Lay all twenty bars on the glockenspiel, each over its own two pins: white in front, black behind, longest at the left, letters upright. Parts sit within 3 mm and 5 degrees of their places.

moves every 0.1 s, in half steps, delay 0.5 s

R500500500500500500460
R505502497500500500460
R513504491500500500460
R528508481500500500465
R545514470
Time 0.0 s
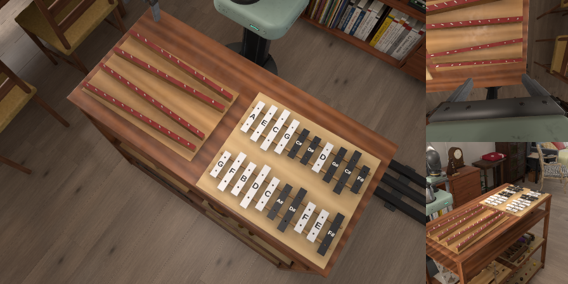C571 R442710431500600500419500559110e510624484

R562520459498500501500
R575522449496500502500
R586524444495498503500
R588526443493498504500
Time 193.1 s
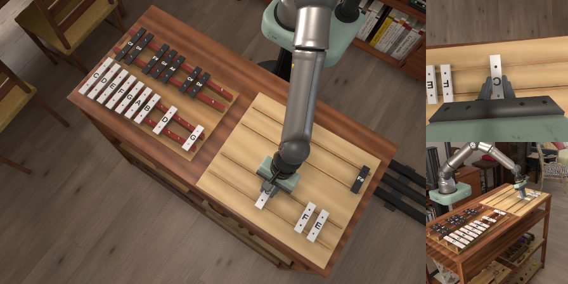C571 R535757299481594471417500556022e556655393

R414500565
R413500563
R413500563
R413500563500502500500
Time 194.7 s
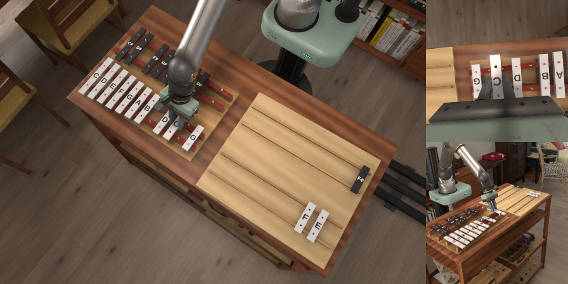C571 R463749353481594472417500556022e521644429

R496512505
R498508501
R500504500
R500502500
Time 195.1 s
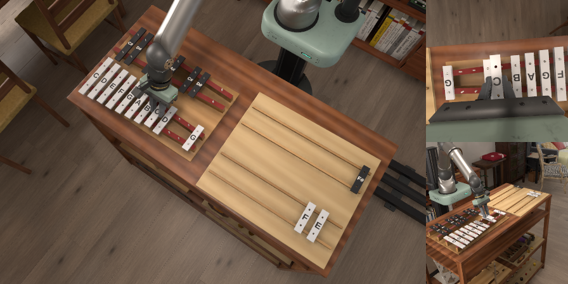C571 R448751364481594472417500556022e513647435

hold
hold
R500500500
hold
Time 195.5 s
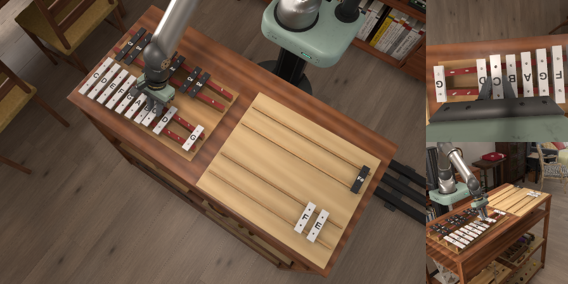C571 R446754365481594472417500556022e511649435

hold
R500504500
R499506498
R499508498
R500508500
R501508502
R500510500
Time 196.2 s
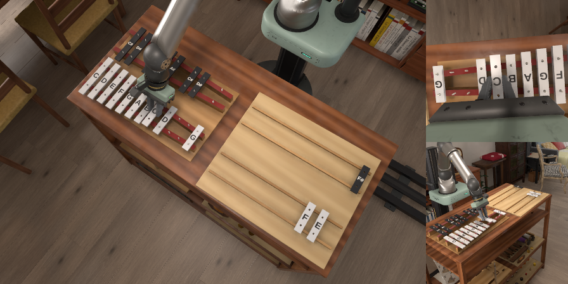C571 R446754365481594472417500556022e511649435

R500510500
R500510500
R500510500
R500510500
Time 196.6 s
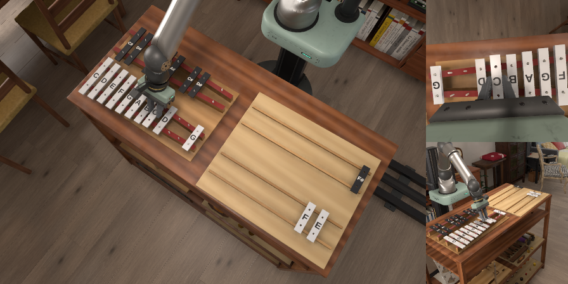C571 R446756365481594472417500556022e510650434

R500506500
R500502500
hold
hold
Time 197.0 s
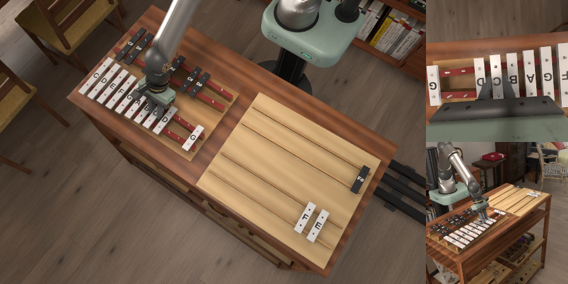C571 R446758365481594472417500556022e510651434

R500500500500500500510
R500500500500500500507
hold
R500492500
R502480499
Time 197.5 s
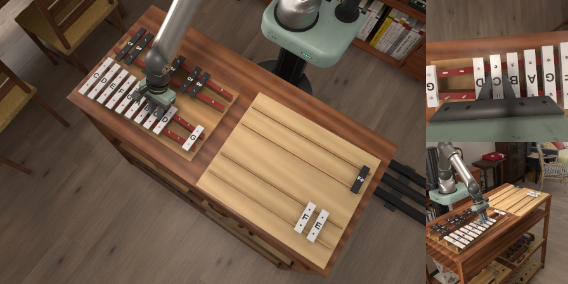C571 R446759365481594472417500556022e509651433

R510464493
R523458483500500500506e523478506
R550464467e535476493
R572476453e545476479
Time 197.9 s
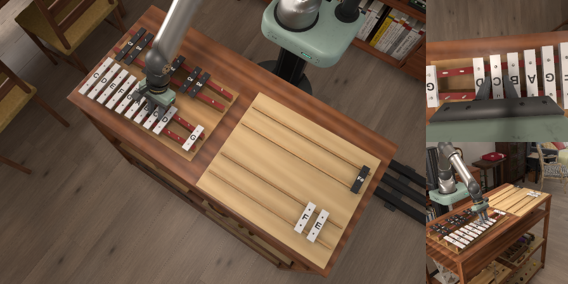C571 R446759365481594472417500556029e509651433

R587488441e549478468
R590496439e547484464
R593500440
R593500440
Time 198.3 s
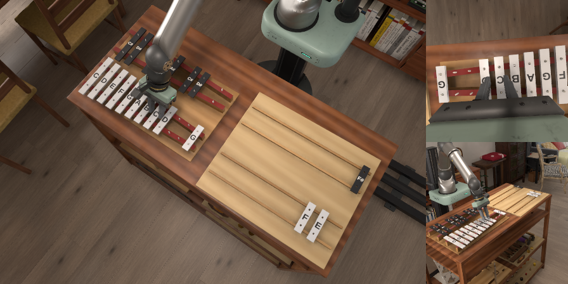C571 R449753363481594472417500556031e513648434

R592500438
R592502438
R593500440
R593500440
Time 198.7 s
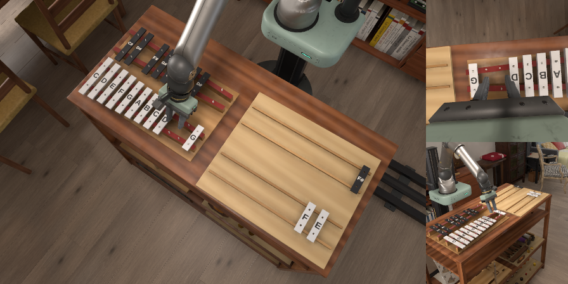C571 R467749351481594472417500556035e523643428

R592500438
R592500438
R590500439
R592500438
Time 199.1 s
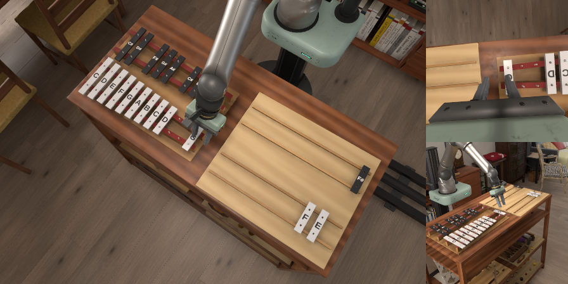C571 R487749338481594472417500556035e533642420

R592500438
R593500440
R593502440500498500500
R592500438
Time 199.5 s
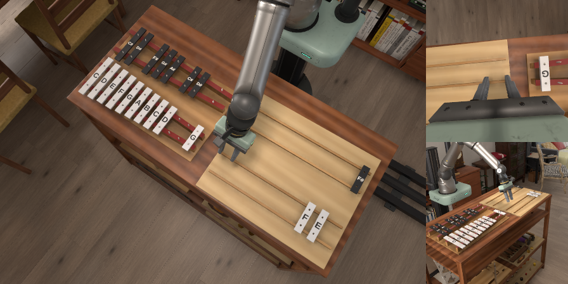C571 R507749324481594472417500557035e544643411

R592500438
R592500438e537534463
R593502440
R590502439
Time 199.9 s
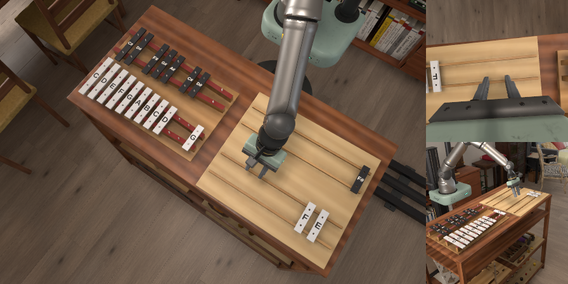C571 R528749311481594472417500556035e554646403

R590502439
R587506441
R570516448
R549524456
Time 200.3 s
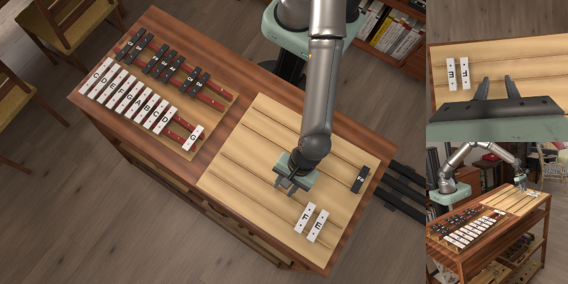C571 R548749297481594472417500556035e563653394

R525524471
R510518485
R502510495
R499506498
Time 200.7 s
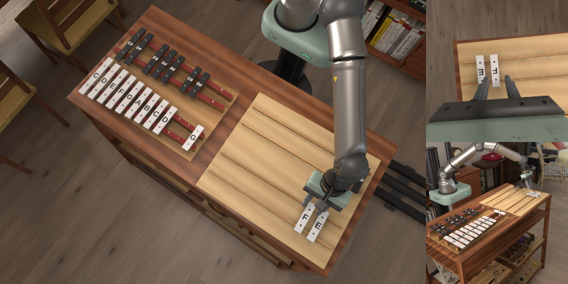C571 R568750284481594472417500556035e573664385

R499504498
hold
hold
hold
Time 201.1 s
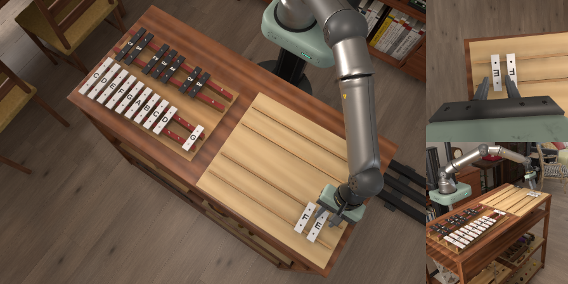C571 R575755277481594472417500556035e577673380

R499506498
R495516496
R494528492
R492538489
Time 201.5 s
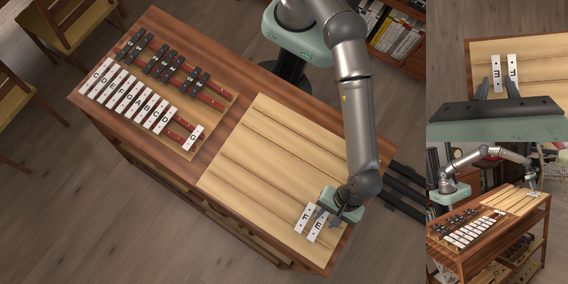C571 R575756277481594472417500556035e577674379

R493538490
R494528492
R497516495
R498508496
R499504498
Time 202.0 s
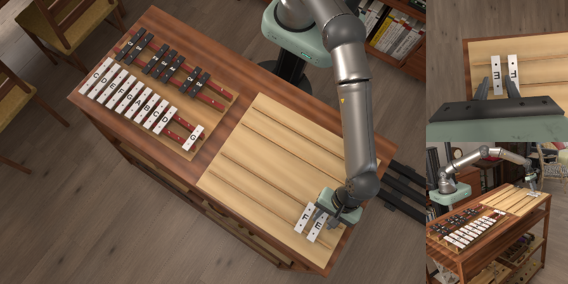C571 R574759276481594472417500556035e576676378

hold
hold
R500500500500500500478
hold
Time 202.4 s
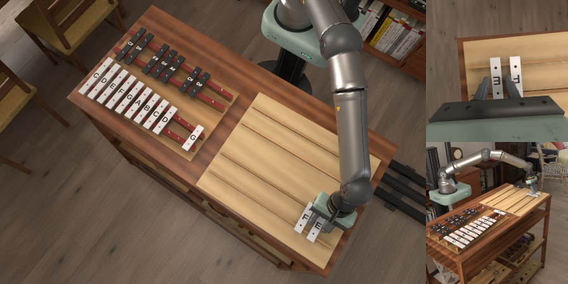C571 R573765274481594472417500556035e576681376

hold
hold
hold
hold
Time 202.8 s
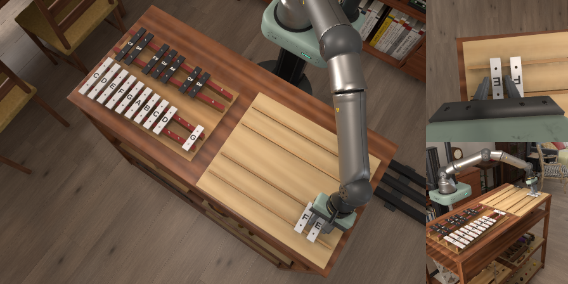C571 R573766274481594472417500556035e576682376

R500490500
R498476501
R496456505
R487442509
R466434525
R443442541
R427464554
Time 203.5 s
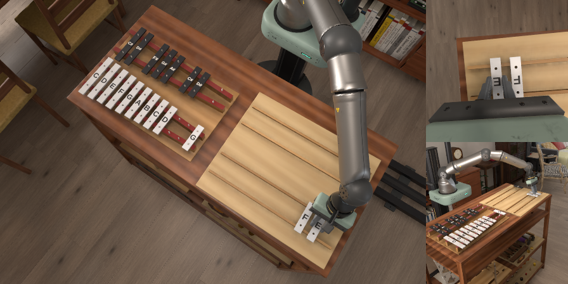C571 R573765274481594472417500556022e576682376

R416486560
R414496563
R414498563
R414500563
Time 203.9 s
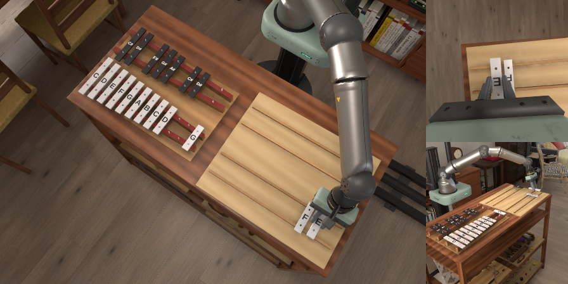C571 R569754277481594472417500556022e574673380

R412500564
R412500564
R413500562
R413500562e453474540
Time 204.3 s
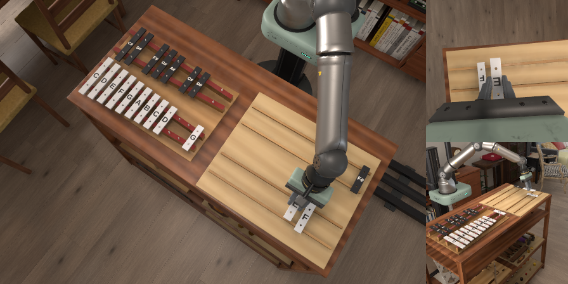C571 R551749289481594471417500556022e565658389

R412498564e452478541
R412498564e456480541
R413500563e458484540
R413500562500502500500e457488538
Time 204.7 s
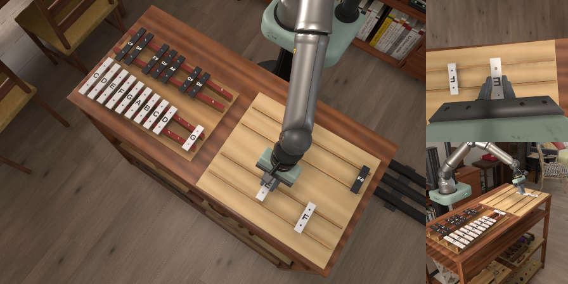C571 R532749303481594471417500556022e556650398

R413500562
R412500564
R412498564
R413500563
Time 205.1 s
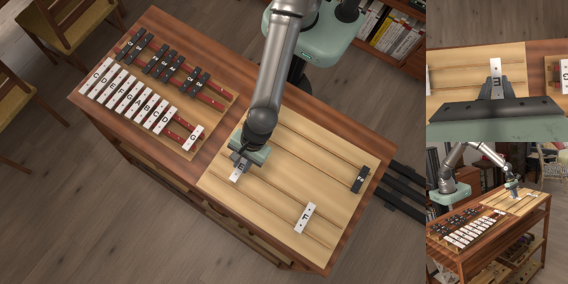C571 R513749318481594472417500556022e545645407

R413500562
R413502562
R418506559
R433510549
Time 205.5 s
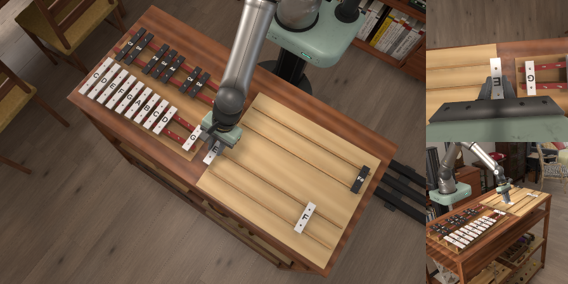C571 R493749331481594472417500556022e536643416

R450514538
R471516522
R485516510
R495512503
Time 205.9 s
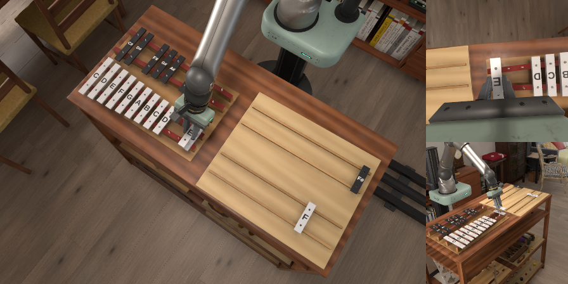C571 R474749345481594472417500556022e526643424

R498508501
hold
R500502500
R500502500
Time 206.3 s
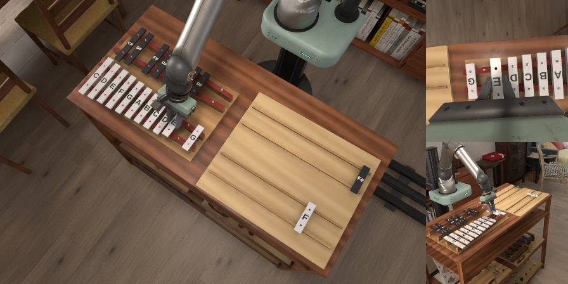C571 R463752354481594472417500556022e520645429

hold
hold
hold
hold
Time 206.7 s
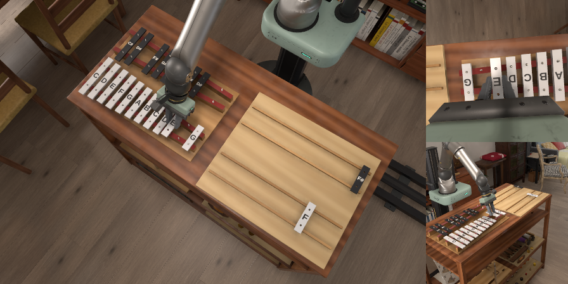C571 R462754354481594472417500556022e519646428

R502504499
R502508499
R500508500
R500508500
R500510500
R500512500
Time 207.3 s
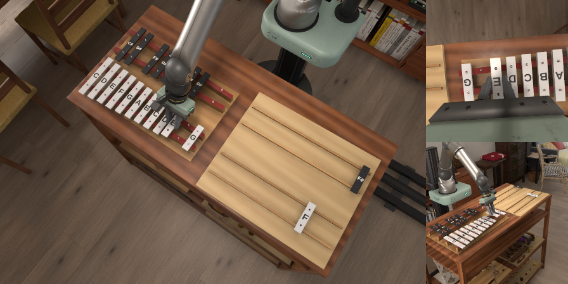C571 R462754354481594472417500556022e519646428

R500510500
R500510500
R500510500
R500508500
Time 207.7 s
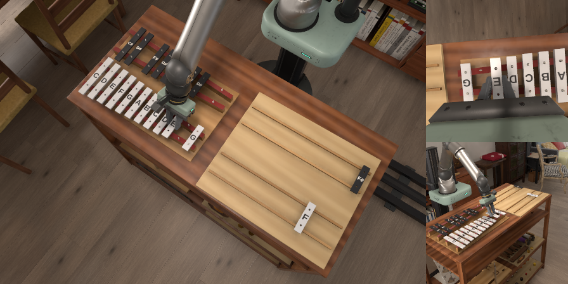C571 R462756354481594472417500556022e518647428

hold
hold
hold
R500500500500500500510
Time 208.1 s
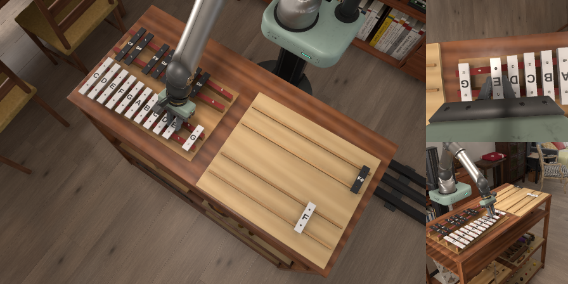C571 R462758354481594472417500556022e518648427

R500500500500500500507
hold
hold
R500496500
R500488500
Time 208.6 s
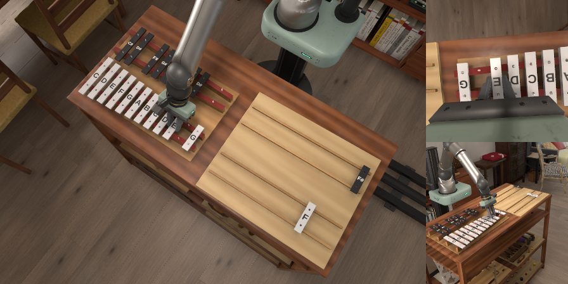C571 R462759354481594472417500556022e517648426

R505474497
R516462492
R534460478500500500506
R557470461
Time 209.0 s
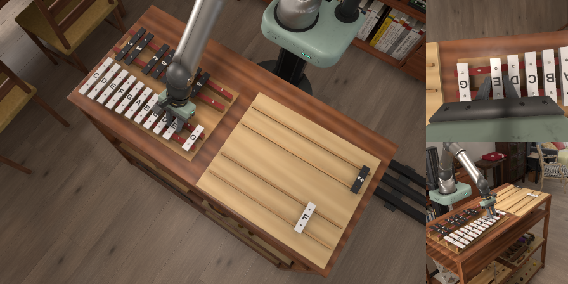C571 R462759354481594472417500556029e517648426

R578482450
R586492444
R588498443
R589500442
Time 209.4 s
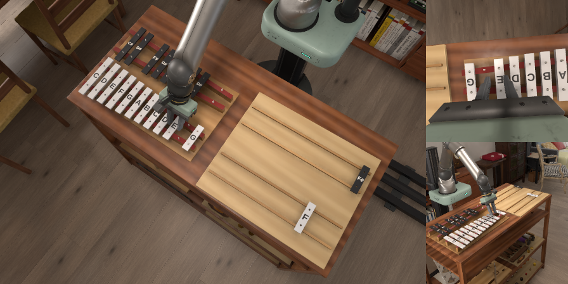C571 R464753353481594472418500557029e520646427

R589500442
R590500439
R590500439
R589500442
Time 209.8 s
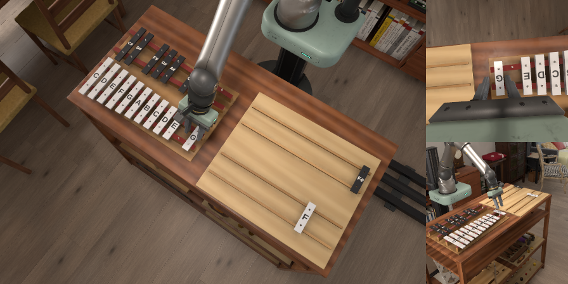C571 R481749341481594472417500556035e529642422

R589500442e539510466
R589502442500498500500e537514467
R588500440e541516465
R591500441e542518464
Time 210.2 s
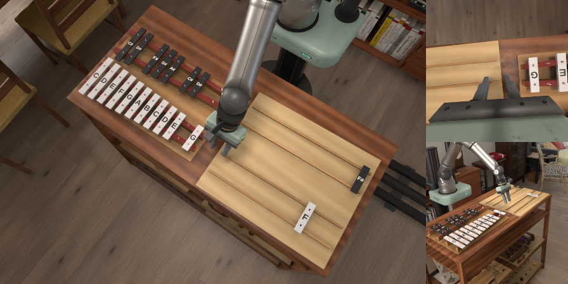C571 R501749328481594472418500557035e540642414

R591502441
R589502442
R588500443
R589500442
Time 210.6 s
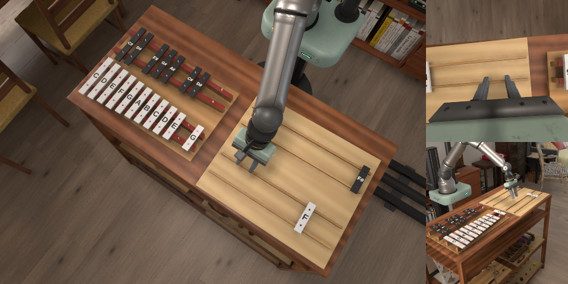C571 R521749316481594472417500556035e549645407

R588502440
R587506441
R573512446
R554520456
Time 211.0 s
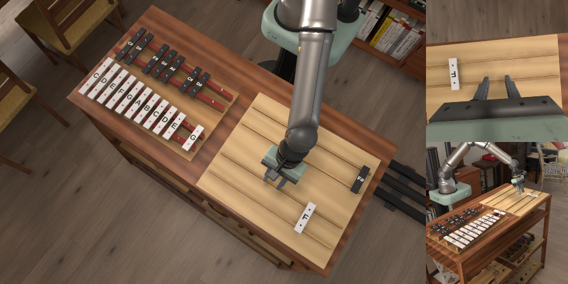C571 R541750302481594472417500556035e558649398

R531524468
R513520482
R504514491
R500508496
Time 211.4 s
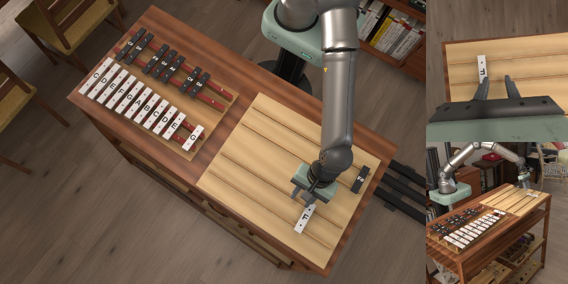C571 R560750290481594472417500556035e568657390

hold
hold
R500500500
hold
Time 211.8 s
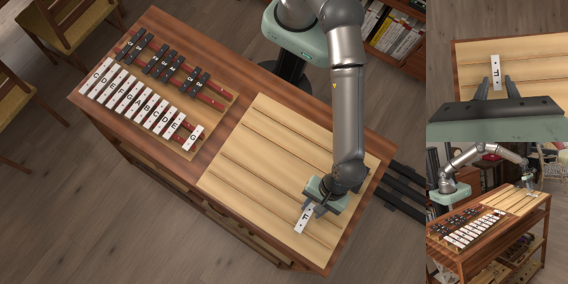C571 R566755284481594472417500556035e572665384

hold
R497506499
R495516496
R494530492
R492538489
R492536489
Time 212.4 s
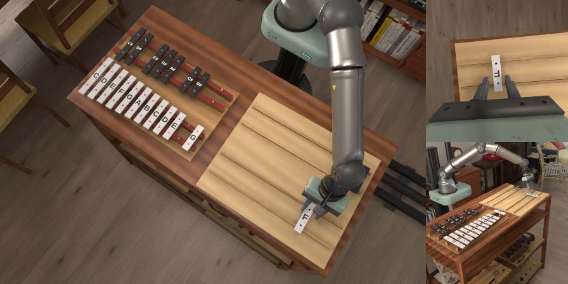C571 R566756283481594472417500556035e572666383

R495528491
R497516495
R499508498
R500504500
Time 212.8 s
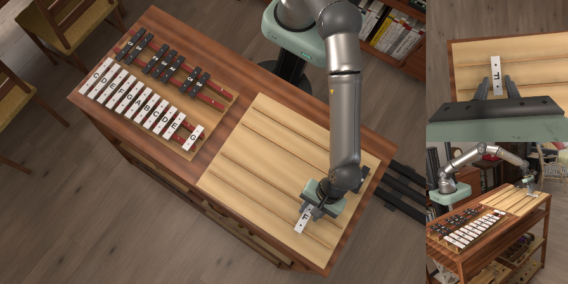C571 R565760282481594472417500556035e572669382

hold
R500500500500500500478
hold
hold
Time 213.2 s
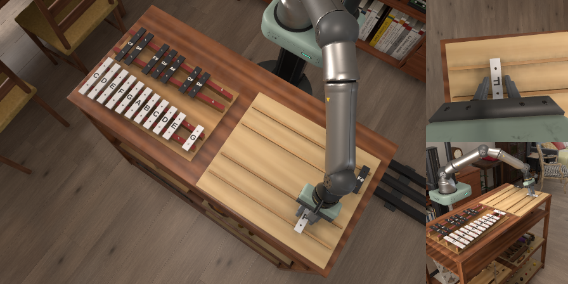C571 R564765280481594472417500556035e571673379

hold
hold
hold
R500490500
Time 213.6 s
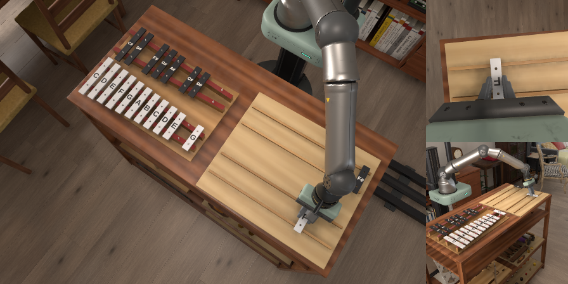C571 R564766280481594472417500556022e571674379

R500476500
R496454505
R485440510
R462436527
R439446543
R421466557
R414488563
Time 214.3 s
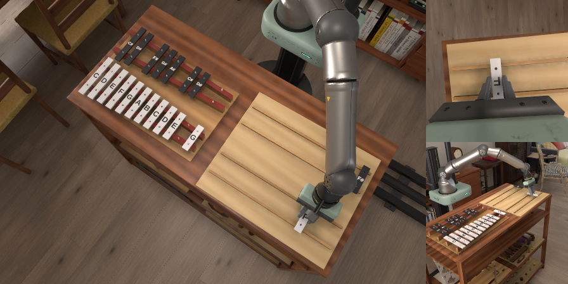C571 R564763280481594472417500556022e571672380

R410498565
R412498564
R412500564
R412500564
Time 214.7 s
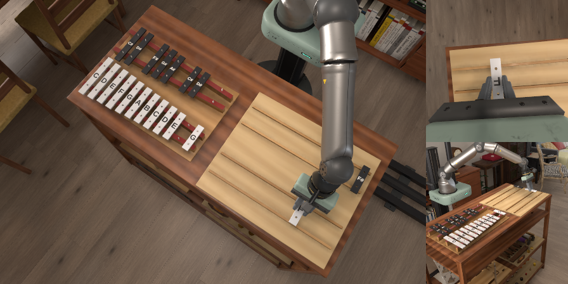C571 R556751286481594471417500556022e567662387

R411500567e452476541
R413500566e452478541
R412498564e455482539
R412498564e457484538
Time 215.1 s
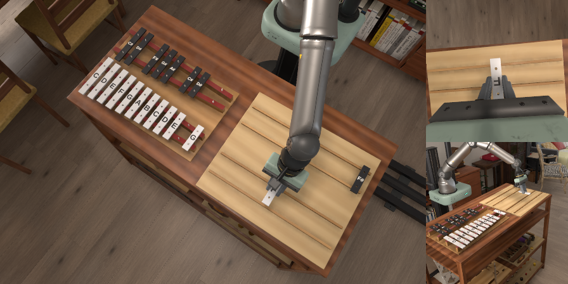C571 R536749300481594471417500556022e558652396

R410500565e455488539
R411500562e455492539
R410500565500502500500e458494540
R412500564e457496538
